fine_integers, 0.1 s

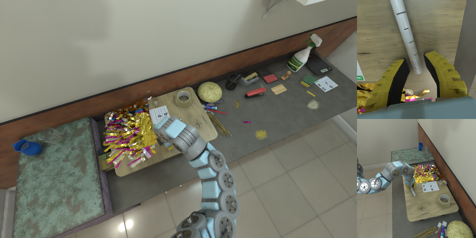R 533 -55 778, 0 0 -100, -97 -24 0, 31. Base. Camera 279 -22 1575, 42 -16 -89, -35 -94 0
53329,-5513,77780,-24707,19364,-41,3056,0,0,0

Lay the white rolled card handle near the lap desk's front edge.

53328,-5513,78480,-24713,19343,-42,2962,-7,-5,-4
